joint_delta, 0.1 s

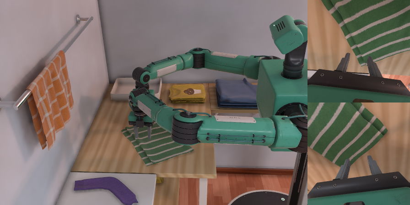R joints 86 34 -84 79 85 -94 -40, 696 -220 879, 1 -1 -100, 100 -10 1, 50. L joints 98 10 -104 71 102 -81 -37, 675 -3 882, 0 -1 -100, -100 10 0, 49. Torso joints 532. Base. Camera 458 1233 1807, 11 -85 -51, -99 -9 -6

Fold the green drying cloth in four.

R496521511546510492605500 L497483511478496489418500
